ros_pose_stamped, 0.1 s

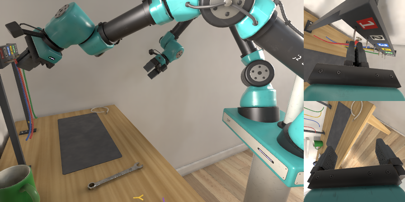R 544 -356 203, 77 19 -60, -24 -79 -56, 94. L 928 90 321, 82 -3 -57, 44 -62 65, 4. Camera 602 651 397, -7 -94 -34, -100 7 -1
right_pose: {position: {x: 0.5443, y: -0.3562, z: 0.2029}, orientation: {x: -0.864, y: 0.235, z: -0.389, w: 0.217}}
right_gripper: {position: 0.0940}
left_pose: {position: {x: 0.9283, y: 0.0902, z: 0.3208}, orientation: {x: 0.800, y: 0.383, z: 0.409, w: 0.214}}
left_gripper: {position: 0.0045}

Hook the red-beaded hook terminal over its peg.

left_pose: {position: {x: 0.9394, y: 0.0924, z: 0.3167}, orientation: {x: 0.800, y: 0.383, z: 0.410, w: 0.214}}
left_gripper: {position: 0.0003}
